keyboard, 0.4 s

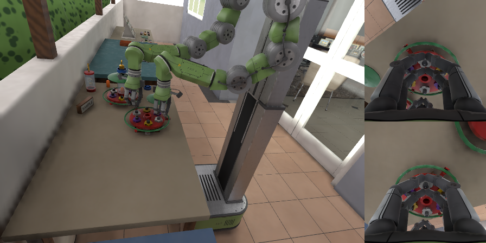R -182 506 895, -2 100 -7, 32 7 94, 0, tips 18 -7 146, 18 6 146, -18 6 146, -18 -6 146. L -32 505 840, 2 100 7, -32 8 -94, 0, tips 18 6 146, 18 -7 146, -18 -5 145, -18 7 146. Base. Camera 611, 7 54 84, 99 -13 0

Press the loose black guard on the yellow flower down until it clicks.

R> d1 r2 L> d1 r2
